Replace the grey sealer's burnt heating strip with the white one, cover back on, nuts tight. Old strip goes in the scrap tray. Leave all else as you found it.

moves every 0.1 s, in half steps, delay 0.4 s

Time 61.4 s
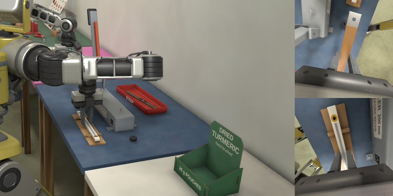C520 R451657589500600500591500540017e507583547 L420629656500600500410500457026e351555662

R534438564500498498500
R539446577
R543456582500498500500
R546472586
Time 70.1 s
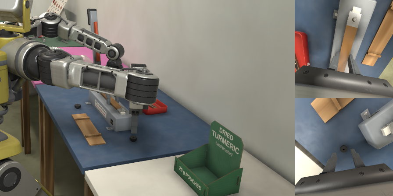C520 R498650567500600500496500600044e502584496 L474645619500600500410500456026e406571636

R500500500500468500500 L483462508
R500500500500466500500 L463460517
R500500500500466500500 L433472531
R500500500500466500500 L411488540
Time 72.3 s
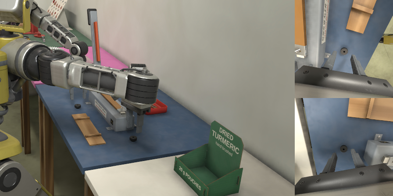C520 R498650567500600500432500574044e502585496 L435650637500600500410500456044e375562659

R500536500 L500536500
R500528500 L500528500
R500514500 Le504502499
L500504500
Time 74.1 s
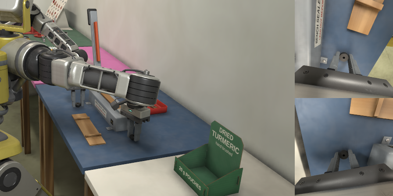C520 R498656567500600500430500572027e502585496 L434656637500600500413500451027e376564659

R467460574498468500500 L548460521498462500500e528486481
R461482586500468500500 L566476527500462500500
R460492590500472500500 L576488531500464500500
R463500583500476500500 L576496533500466500500
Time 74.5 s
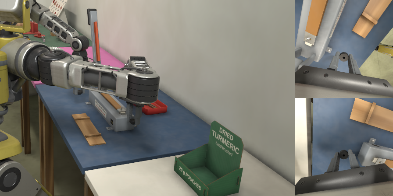C520 R496639571500600501417500556027e505581502 L437641638500600500428500430027e375557657

R470504569502480501500 L571500530500468500500
R481510542502488501500 L547510517502480500500
R492514516 L522516507501492498500
R499512502500498500500 L505512505501498498500
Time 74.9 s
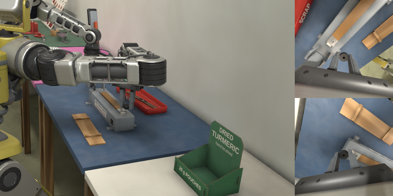C520 R487636590500600499407501536027e509576524 L452636644500600499450499413027e385559652

hold
hold
hold
hold
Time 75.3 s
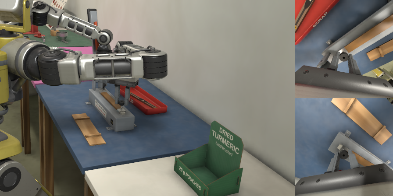C520 R484638597500600500404500529027e509577530 L460638647500600500462500408027e391563650

R500506500 L500506500
R500512500 L500512498
R500516500 L500518498
R500514500500508500500 L500516500500508500500
R500510500500548500500 L500510500500546500500e502506500
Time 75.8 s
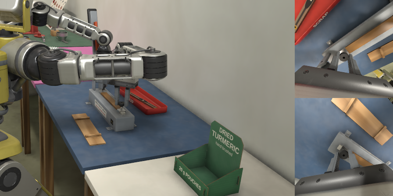C520 R484639597500600500404500529027e509577530 L460639648500600500462500408027e391564650

R500504500500588500500e500496500 L500502498498588500500e499510504
R500502500500608500500 L500502498498608500500
R500502500500614500500 L500502498500612500500
R500502500500614500500 L500502498500614500500e499516506
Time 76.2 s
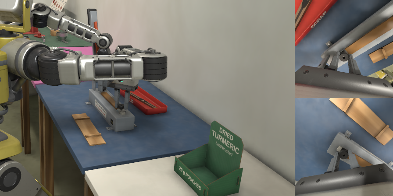C520 R484641597500600500409500542027e509578530 L460641648500600500449500414027e391565650

R500502500500612500500 L498502499498614500500
R500502500500612500500e499494502 L498502499498612500500e497510505
R500502500500606500500 L498502499500606500500
R500502500500568500500 L500502498500568502500
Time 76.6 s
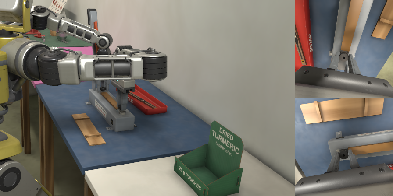C520 R484641597500600500469500595027e509578530 L460641648500600500402500478027e390568652

hold
R500502502500504500500
hold
R500500500
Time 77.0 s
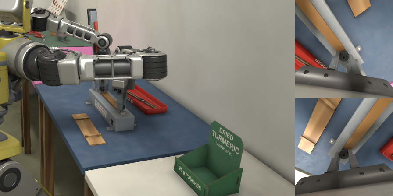C520 R484641597500600500537500593027e509577530 L460641648500600500411500546027e390571653

hold
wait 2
R500500500500454500507 L500502500498454500510
R500500500500406500500 L500502500500406500507
R500500500500388500500 L500500502500386500500e503488495
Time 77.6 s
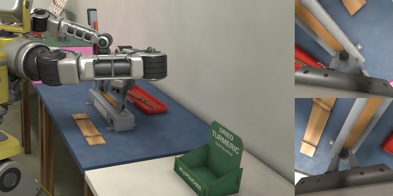C520 R484641597500600500539500592027e509577530 L460641648500600500412500548027e390571653

R500500500500388500500 L500498502500388500500
R500500500500388500500e500496502 L500498502500388500500e504482491
R500502500500386500500 L500500500500386500500
R500500500500386500500 L500500500500386500500
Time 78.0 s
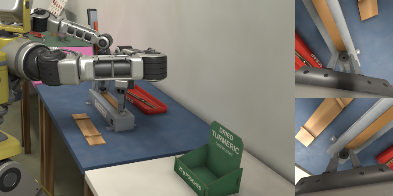C520 R484641597500600500486500599034e509578530 L460642648500600500400500495034e390570652

R500500500500402500490 L500500500500402500490e504486493
R500500502500480500500 L500500500500480500500
R500500500500564500500 L500498500500564500500
R500500500500604500500e500494500 L500498500500606500500e498514507
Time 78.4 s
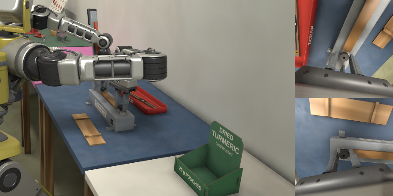C520 R484642597500600500417500556034e509578530 L460642648500600500436500423034e391567651

R500500500500612500500 L500498500500612500500
R500500500500614500500 L500498500500612500500e497510505
R500500500500614500500 L500498500500614500500
R500500500500614500500 L500498500500614500500
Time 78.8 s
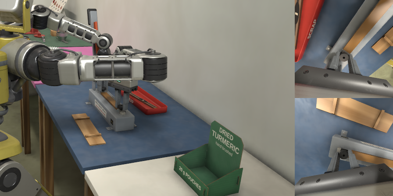C520 R484641597500600500432500574027e509578530 L460642648500600500420500440027e390567651

R500500500500598500507 L500498500500598500510e497510505
R500500500500520500500 L500498500500520500507
R500500500500436500500e500496500 L500500500500436500500
R500502500500396500500 L500502500500396500500
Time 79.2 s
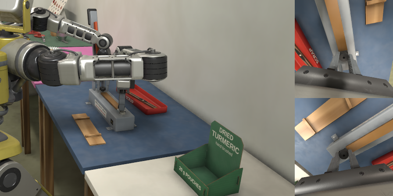C520 R484642597500600500510500600027e509578530 L460642648500600500402500520027e390571652

R500500500500388500500 L500500500500388500500e504484493
R500500500500386500500 L500500498500386500500
R500500500500386500500 L500500500500386500500e504482491
R500500500500388500500e500498500 L500502500500388500500
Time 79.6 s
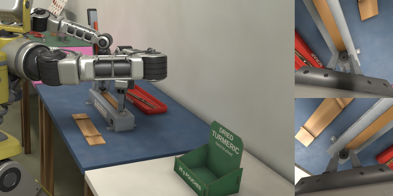C520 R484642597500600500486500599034e509578530 L460641648500600500400500496034e390570652

R500500500500402500490 L500500500500402500490
R500500500500480500500 L500500500500480500500
R500502500500564500500 L500500500500564500500
R500502500500604500500e500496502 L500502500500604500500e496516507
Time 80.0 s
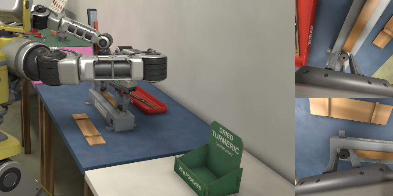C520 R484642597500600500417500556034e509578530 L460642648500600500436500423034e391566650

R500502500500612500500 L500502500500612500500
R500502500500614500500 L500502500500614500500e494514508
R500502500500614500500 L500500500498614500500
R500502500500614500500 L500500500498614500500e497512505
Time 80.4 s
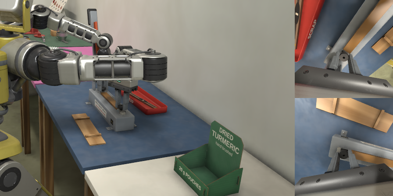C520 R484641597500600500432500573026e509578530 L460641648500600500420500440027e391567651

R500502500500598500507 L500500500500598500510
R500500500500520500500 L500500500500520500507
R498500500500438500500e500494502 L500500500500436500500e501490496
R500500500500396500500 L500500500500396500500
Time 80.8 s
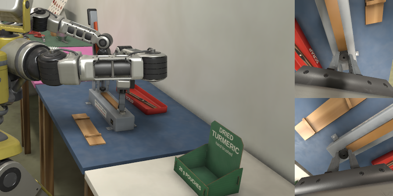C520 R484641597500600500510500600026e509578530 L460642648500600500402500520027e390570652

R500500500500386500500 L500500500500388500500
R500500500500386500500 L500502500500386500500e502486493
R500500500500388500500 L500500500500386500500
R500500500500388500500e500498500 L500498500500388500500
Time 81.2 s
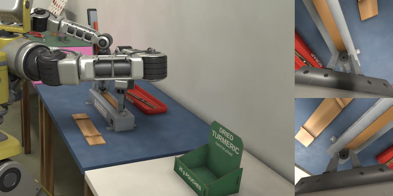C520 R484642597500600500486500599033e509578530 L460641648500600500400500496034e390569652

R500500500500402500490 L500500500500402500490
R500500500500478500500 L500500500500480500500e501494498
R500500500500562500500 L500500500500564500500
R500500500500606500500 L500500500500604500500
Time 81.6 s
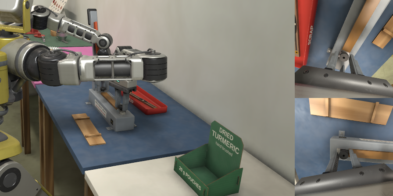C520 R484642597500600500417500556033e509578530 L460642648500600500436500423034e391567651

R500500500500614500500 L500500500500612500500e498516507
R500500500500614500500e499492502 L500500500500614500500
R500500500500614500500 L500500500500614500500
R500500500500612500500 L500500500500614500500e497510505
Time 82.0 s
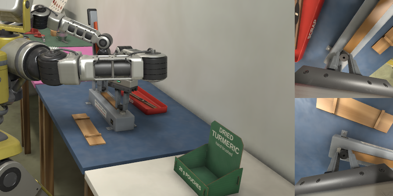C520 R484642597500600500432500574027e509578530 L460642648500600500420500440027e390568651

R500500500500598500510 L500500500500598500507
R500500500500520500507 L500500500500520500500
R500500500500436500500 L500500500500436500500e500494498
R500500500500396500500 L500500500500396500500
